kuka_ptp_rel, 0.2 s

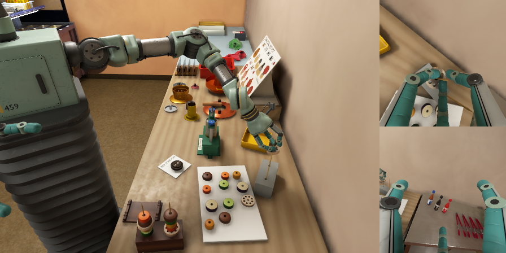R joints 47 20 -23 136 70 -83 140, 500 -5 506, 63 77 -7, 76 -63 -14, 142, tips 0 -82 147, 71 41 147, -71 41 147. L joints 31 92 -62 87 57 -42 -105, 404 747 174, 44 48 -76, 66 40 64, 14, tips 0 15 146, 13 -7 146, -13 -7 146. Torso joints 478. Base. Camera 886 129 764, -73 38 -57, 47 88 -2

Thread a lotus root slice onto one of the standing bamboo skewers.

L: PTP_REL {A1 -0.34, A2 -0.64, A3 -0.23, A4 -0.52, A5 -1.00, A6 0.45, A7 0.64}
L: GRIP(15.1)
